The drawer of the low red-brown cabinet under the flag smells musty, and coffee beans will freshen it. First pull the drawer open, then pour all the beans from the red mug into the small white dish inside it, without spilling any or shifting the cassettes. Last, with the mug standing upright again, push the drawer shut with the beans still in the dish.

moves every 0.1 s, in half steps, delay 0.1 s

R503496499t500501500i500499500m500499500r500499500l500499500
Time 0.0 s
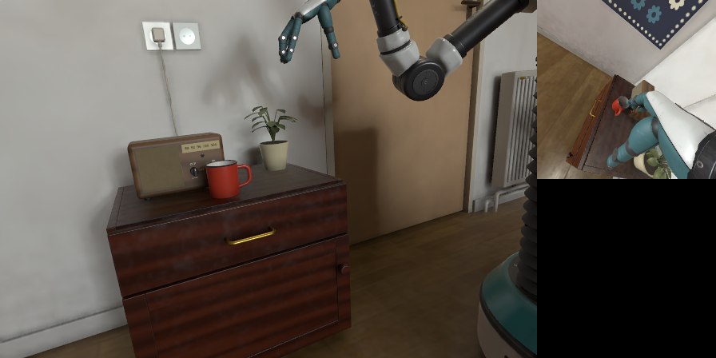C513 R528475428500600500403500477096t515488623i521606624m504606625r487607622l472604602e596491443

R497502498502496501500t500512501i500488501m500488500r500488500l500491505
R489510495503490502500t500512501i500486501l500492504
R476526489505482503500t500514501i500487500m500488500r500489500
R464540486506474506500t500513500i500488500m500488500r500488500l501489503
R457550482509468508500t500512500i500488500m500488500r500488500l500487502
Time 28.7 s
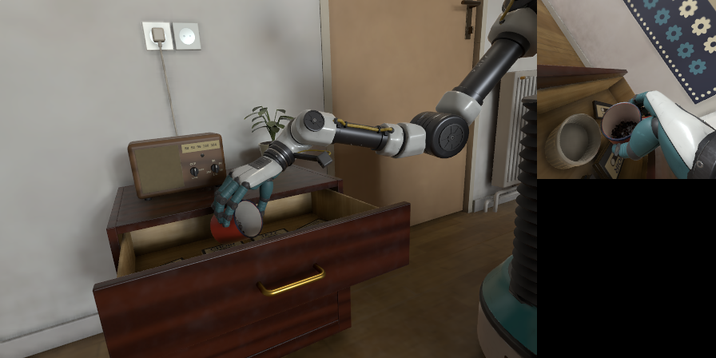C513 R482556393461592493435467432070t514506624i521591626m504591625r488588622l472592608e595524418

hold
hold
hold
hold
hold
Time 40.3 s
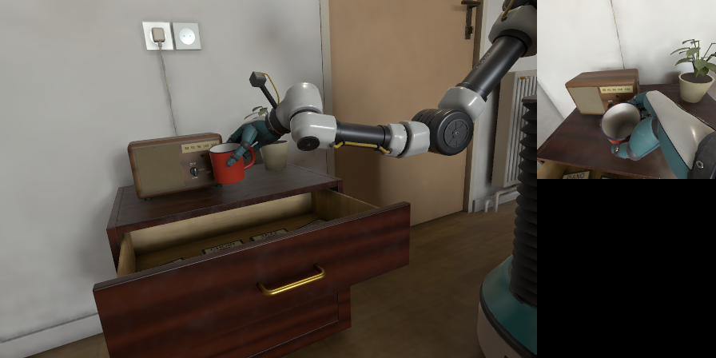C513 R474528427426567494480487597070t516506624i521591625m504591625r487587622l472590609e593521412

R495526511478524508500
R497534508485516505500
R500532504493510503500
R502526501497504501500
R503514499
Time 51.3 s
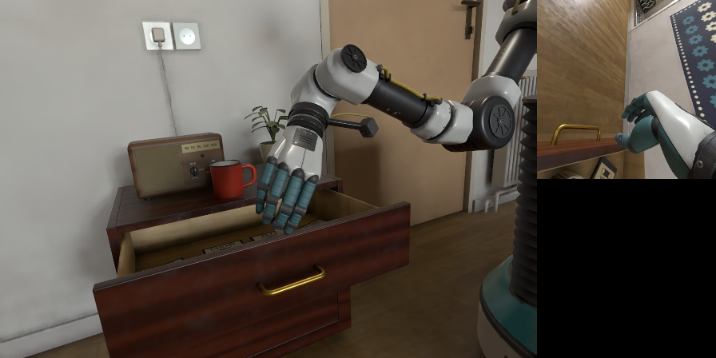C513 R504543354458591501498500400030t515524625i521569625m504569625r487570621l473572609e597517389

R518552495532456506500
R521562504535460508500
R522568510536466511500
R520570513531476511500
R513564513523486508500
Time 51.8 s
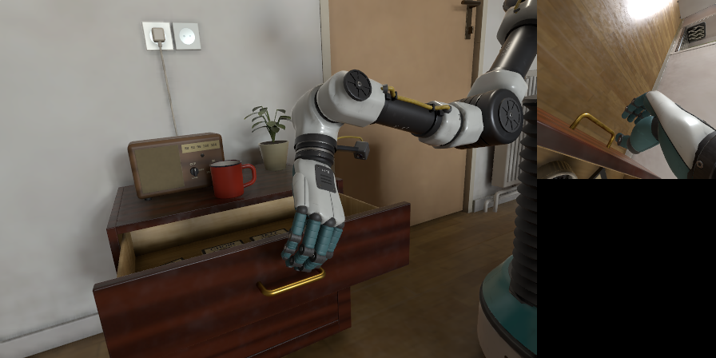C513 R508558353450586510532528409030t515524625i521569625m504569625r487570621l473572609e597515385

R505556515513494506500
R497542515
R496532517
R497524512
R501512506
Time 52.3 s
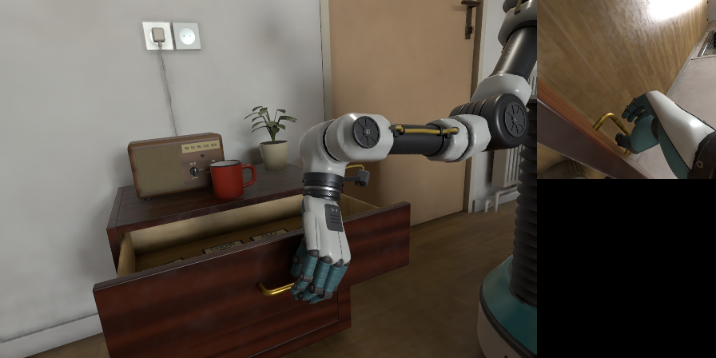C513 R508571357446583515536539415030t515524625i521569625m504569625r487570621l473572609e599517386

R502502501
hold
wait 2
R502496501t500506500i500496500m500495500r500495500l500495500
hold
Rt500506500i500496500m500495500r500495500l500495500
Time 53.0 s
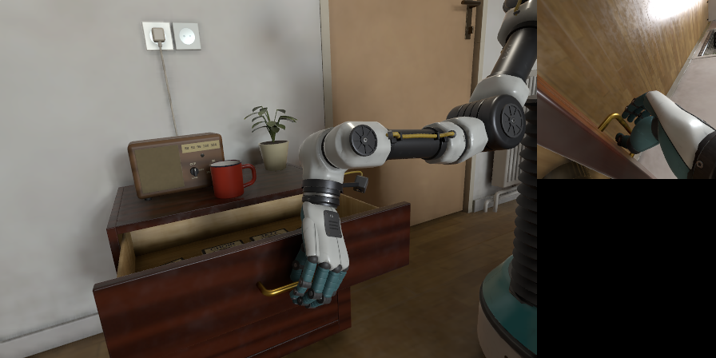C513 R508573358446583515536539415028t515525625i521568625m504568626r487569621l472571609e599518387

Rt500505500i500496500m500495500r500495500l500495500
Rt500505500i500496500m500495500r500495500l500495500
Rt500505500i500496500m500495500r500495500l500495500
Rt500505500i500496500m500494500r500495500l500495500
Rt499505500i500496500m500495500r500495500l500495500
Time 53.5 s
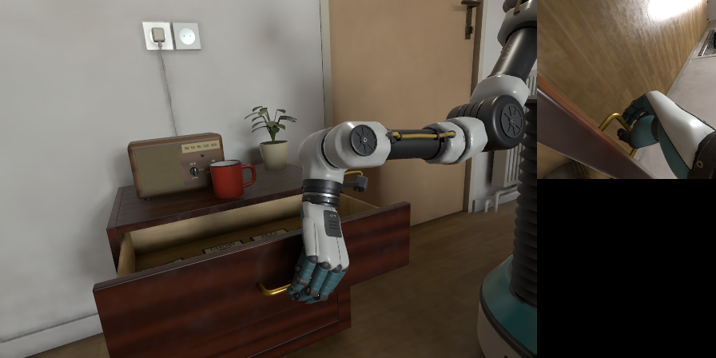C513 R508573358446583515536539415011t516534625i521561625m504560626r487561622l472562609e599518387

Rt499500499i500495500m500494499r500495500l500495500
Rt500500499i500495500m500494499r500495500l500495500
Ri500495500r500495500l500495500
Ri500495500m500501500r500499500
Rt500508498i500497499m500498499r501498499l501496500
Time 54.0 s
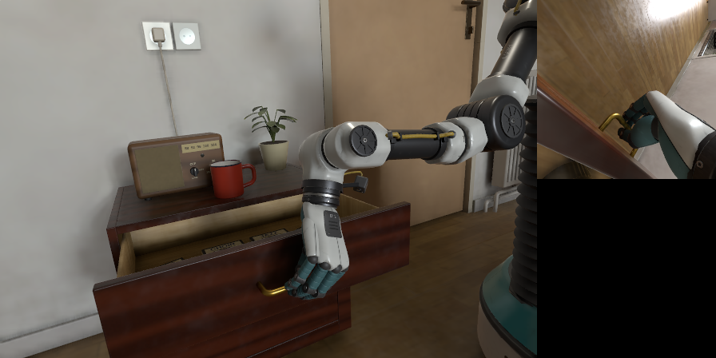C513 R508574358446583515536539415004t515535624i521555625m504553626r487554622l472555609e599518387

Rt502522492i500491495m500494497r501496498
Rt504533484i499486492m500490495r501495498
Rt504534481i499486492m501490494
R501494503500500500500t504534482m501490495
R498494511
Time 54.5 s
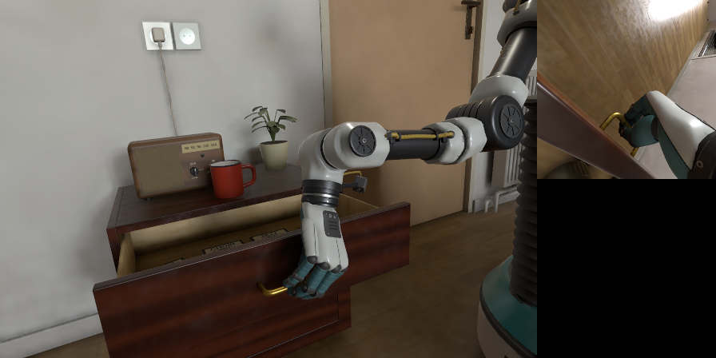C513 R508574358446583515536539415000t515540623i519548623m504552625r487554622l473550609e599518387

R491494525
R483494541m501489494r501493497l500499500
R475492558i500485493
R471492572
R467490577r501491496
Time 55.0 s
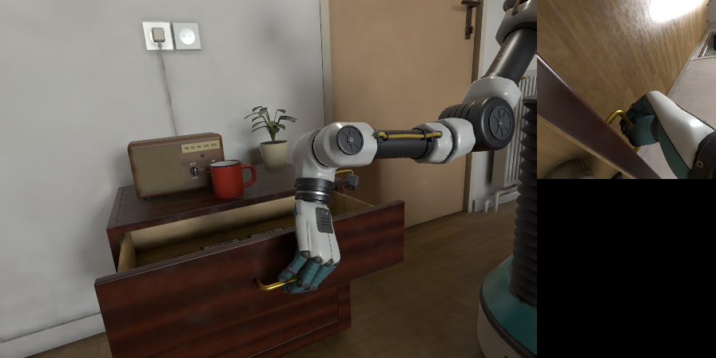C513 R505574364447583515537539416000t513544622i520551624m504552625r487559623l473550609e596518391

R466490578i499483492
R466490578
R467490581r502491497
R467490581
R469490578
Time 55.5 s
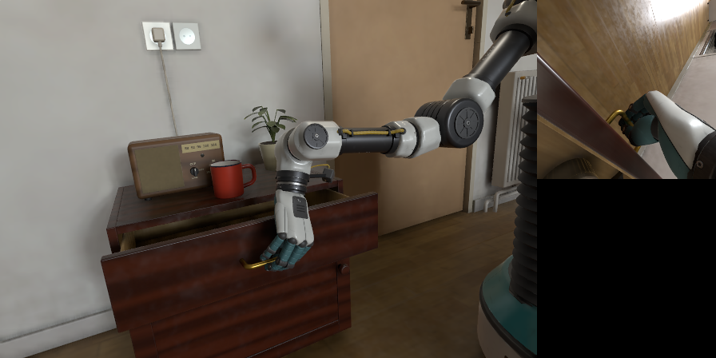C513 R498574381447583515537539416000t513545621i522550624m504552625r486559623l473549609e590516402

R473490568m501489495
R477490559
R482490546
R488490533
R493490522m498490494
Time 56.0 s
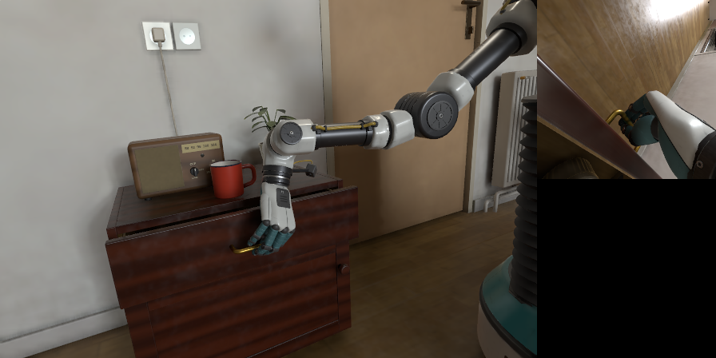C513 R492574397447583515537539415000t514545622i522550624m507551625r487559623l473549609e583511411

R496490514
R498490511
R496488509
R496488509t506528485
R496488509
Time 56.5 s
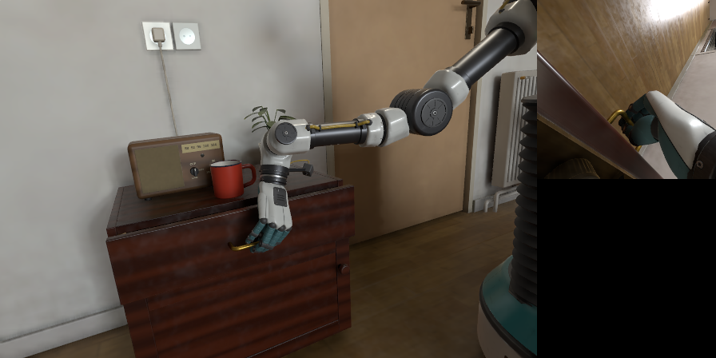C513 R490574401447583515537539415000t513546621i522550624m503550625r487559623l473549609e582510412

R496488509
R496488509i497483492m502490495
R496488509
R496488509
R496488509t506527484i497482491m502489494
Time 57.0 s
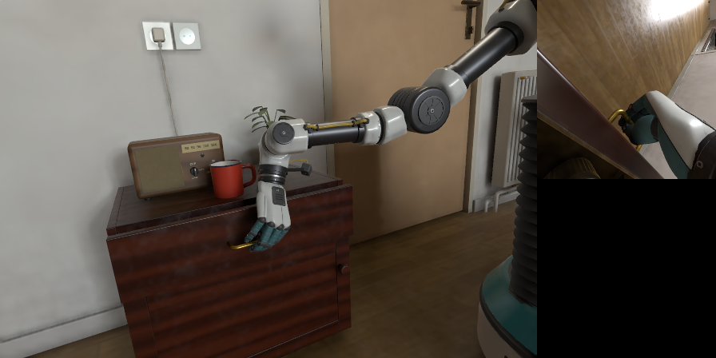C513 R489575402447583515537539415000t513547621i522550625m503550625r487560623l473549609e581509413

R497488508
R497488508
R497488508t505528484r501491496
R498488511
R498488511
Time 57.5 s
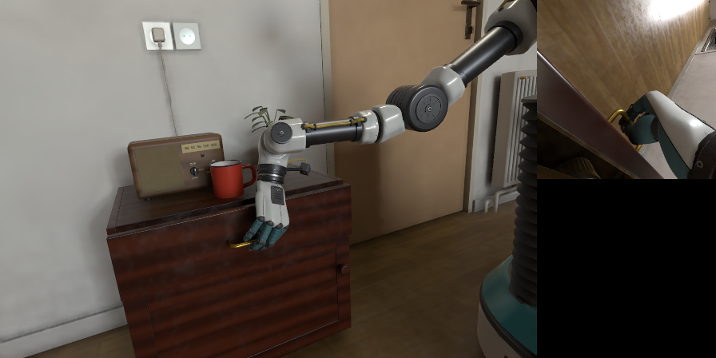C513 R489574404447583515537539415000t515546622i521552625m509551626r487560623l473549609e580507414

R498488511
R496488509r501492497
R496488509
R498488511
hold
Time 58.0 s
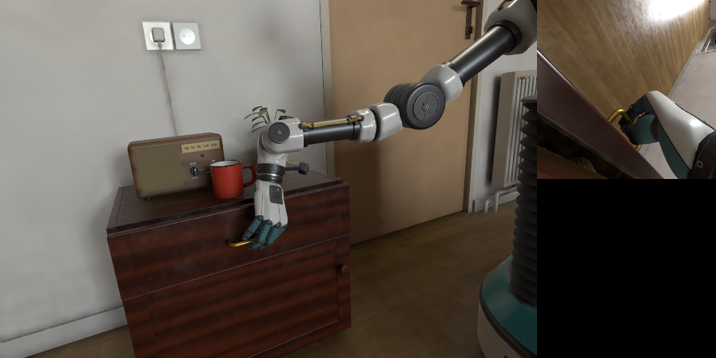C513 R488575405447583515537539415000t515547622i521552625m508551626r488560623l473549609e579506414

hold
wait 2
R500488504
R497488508
R498488511
hold
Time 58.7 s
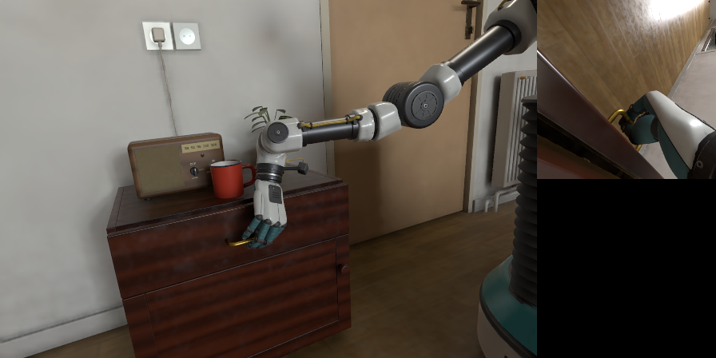C513 R488575406447583515537539415000t515547621i521552625m508551626r488560623l473549609e579505415

R497488508
R497488508
R499488509
R499488509
R499488509
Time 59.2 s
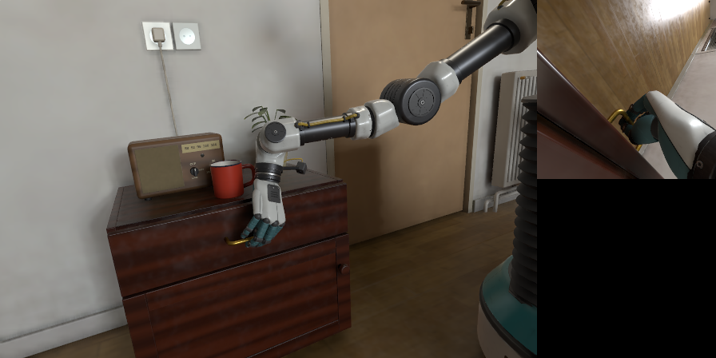C513 R487575408447583515537539415000t515547621i521552625m508551626r488560623l473549609e578504415

R498488511
R498488511
R497486512
Ri498480490
R506494499500500500500
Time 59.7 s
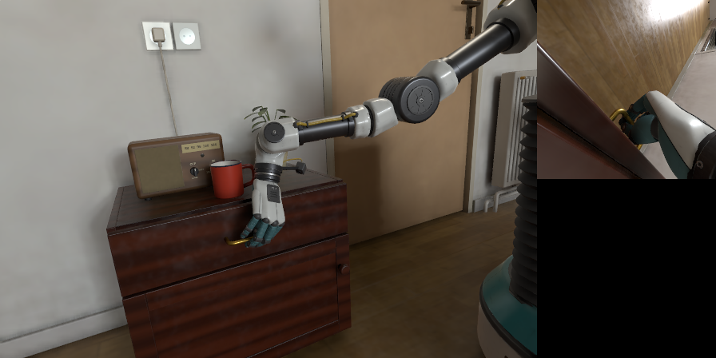C513 R487575408447583515537538415000t515547621i521552625m508551626r488560623l473549609e577503416

hold
hold
hold
R503492502
hold
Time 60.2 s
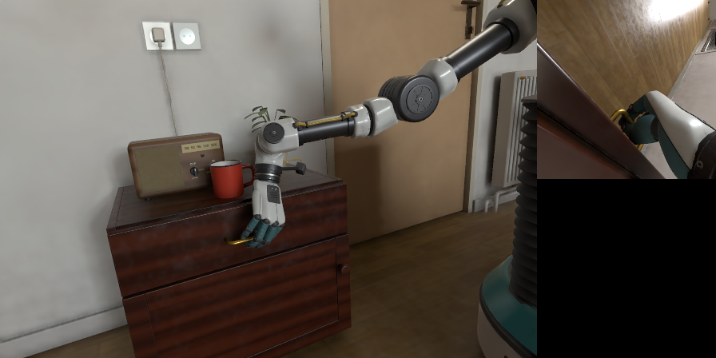C513 R487575408447584515537538415000t515547621i522551625m508551626r488559623l473549609e577502415

Rt504523487i497483492m497489494r500494498
R504490500t501510496i499493497m498495498r500498499
R507490497t500499500i499501500m501501500r500501500l500501500
R508490495t500497500i499503500m502503500r501503500l500503500
R507492493t500496500i500504500m502505500r501504500l499505500
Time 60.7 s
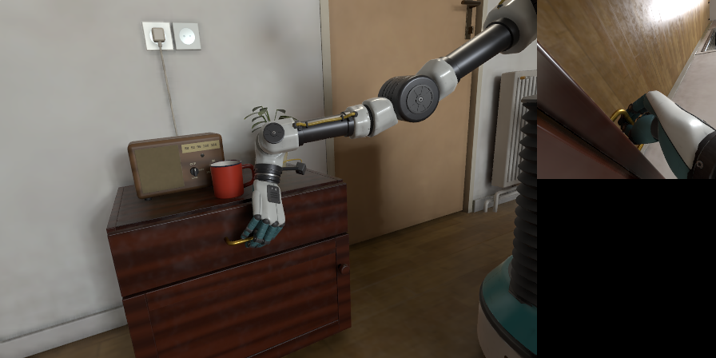C513 R487575408447584515537538416000t515546622i523552625m507552626r487560623l473549609e577503415

R508492491t500485502i500509500m501510500r500511499l500521501
R510490488t500483502i499513500m498511500r500509499l500519500
R512478484t500485502i499512500m497511499
R512460481m497508499r500501499l500505499
R516446472t500496500i499503500m497505499l500502500
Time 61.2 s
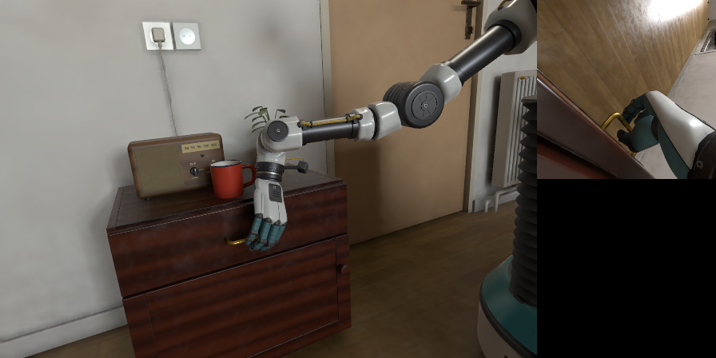C513 R488574406447584515537538415018t515531623i522564625m508563626r488570622l472569610e579506415

R520440461t500498500m498502500
R525440447
R527440439
R526450445
R520460458
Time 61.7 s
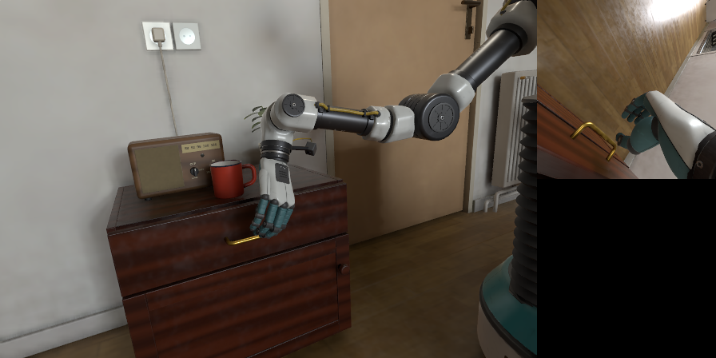C513 R493560395447583515537538415029t515525624i521569625m504569625r488570621l472572609e585513410

R511476476
hold
hold
hold
hold
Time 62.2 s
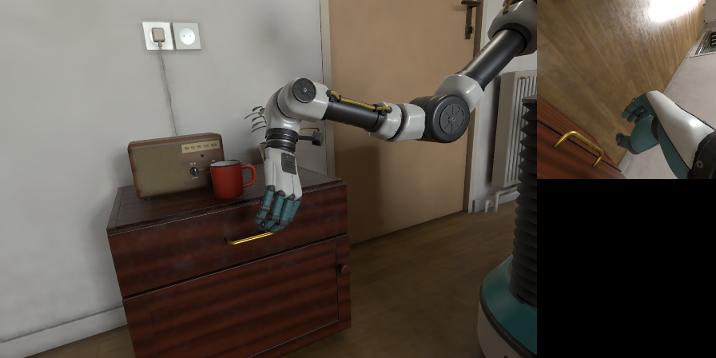C513 R495555389447584515537538415030t515525624i521569625m504569625r488570621l472572609e587514406

hold
hold
hold
hold
hold
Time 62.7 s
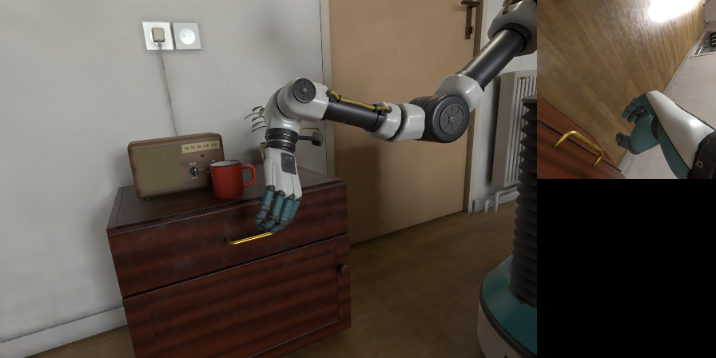C513 R495555389447584515537538415030t515525624i521569625m504569625r488570621l472572609e587514406

hold
hold
hold
hold
hold
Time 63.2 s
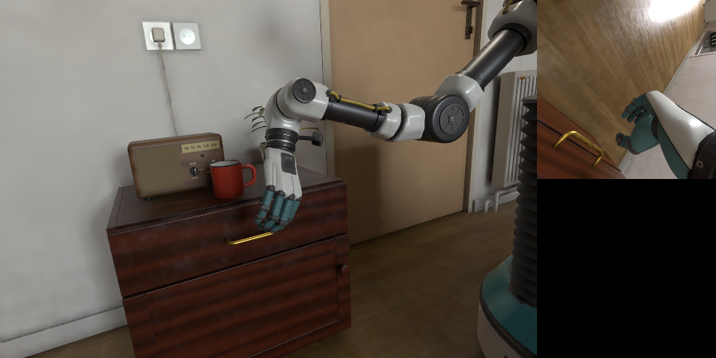C513 R495555389447584515537538415030t515525624i521569625m504569625r488570621l472572609e587514406

done
